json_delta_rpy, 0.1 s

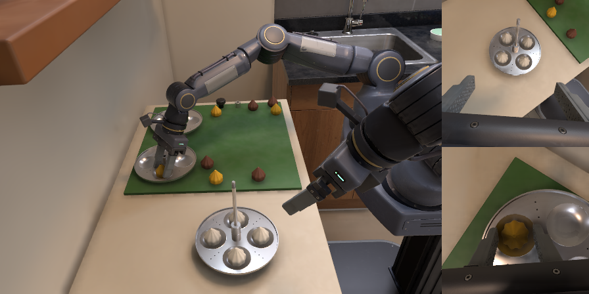R 721 6 37, 35 27 -90, 61 -79 0, 47. L 381 370 283, 44 -36 -82, -64 -77 0, 110. Base. Camera 496 783 659, 5 -81 -58, -100 -2 -6

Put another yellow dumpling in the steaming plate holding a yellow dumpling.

{"right": {"position": {"x": 0.2, "y": 0.4, "z": 8.8}}}
